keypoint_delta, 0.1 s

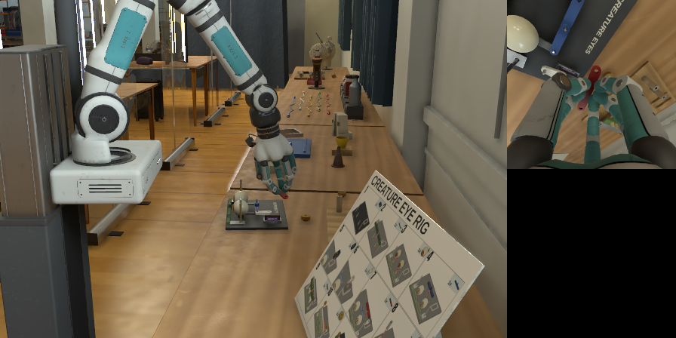R 72 452 1460, 21 97 8, 93 -17 -32, 10, tips 0 -15 146, 15 -1 145, 6 8 143, -5 13 145, -14 -8 146. Base. Camera 551, 0 26 96, 100 0 0

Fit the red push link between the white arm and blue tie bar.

R491498509478500494458509496t500505497i492498496m498498499r502491495l508506495 B500500500
